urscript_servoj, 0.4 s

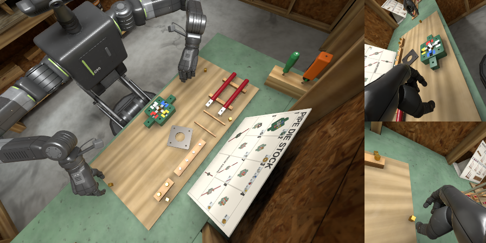R joints 135 69 -121 118 -116 80 -96, 503 -367 88, 0 0 -100, 83 -56 0, 22, tips 15 22 125, 15 73 126, 6 44 74, -10 41 66, -22 39 60. L joints 90 66 -67 114 107 -70 -26, 446 206 91, 0 0 -100, -29 96 0, 22, tips 15 -21 125, 15 -73 125, 6 -44 74, -10 -41 64, -22 -40 58. Torso joints 167. Base. Camera 819 -163 742, -33 25 -91, 76 64 -10
servoj([2.3573, 1.1957, -2.1153, 2.0561, -2.0224, 1.4003, -1.6692]) # right
rq_move(197) # right
set_thumb([0.015, 0.022, 0.125]) # right
set_index([0.015, 0.073, 0.126]) # right
set_middle([0.006, 0.044, 0.074]) # right
set_ring([-0.010, 0.041, 0.066]) # right
set_little([-0.022, 0.039, 0.060]) # right
servoj([1.5660, 1.1458, -1.1658, 1.9900, 1.8657, -1.2231, -0.4595]) # left
rq_move(196) # left
set_thumb([0.015, -0.021, 0.125]) # left
set_index([0.015, -0.073, 0.125]) # left
set_middle([0.006, -0.044, 0.074]) # left
set_ring([-0.010, -0.041, 0.064]) # left
set_little([-0.022, -0.040, 0.058]) # left
set_torso([0.167])
set_base([0.000, 0.000, 0.0000])

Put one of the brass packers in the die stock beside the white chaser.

servoj([2.3546, 1.1937, -2.1166, 2.0541, -2.0236, 1.3985, -1.6682]) # right
rq_move(198) # right
set_thumb([0.015, 0.021, 0.124]) # right
set_little([-0.021, 0.039, 0.060]) # right
servoj([1.5170, 1.3274, -1.1281, 1.8386, 1.9440, -1.2628, -0.6454]) # left
rq_move(197) # left
set_middle([0.006, -0.043, 0.074]) # left
set_ring([-0.010, -0.040, 0.066]) # left
set_little([-0.021, -0.039, 0.060]) # left
set_base([0.000, 0.000, -0.0002])
